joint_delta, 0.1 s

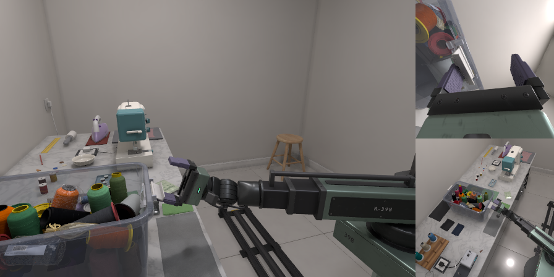R joints 22 57 53 137 -31 -43, 692 -190 223, 92 0 38, -38 0 92, 94. Torso joints 423. Base. Camera 758 386 520, -28 -91 -31, -96 30 0

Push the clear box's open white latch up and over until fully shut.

R501499499543476463500
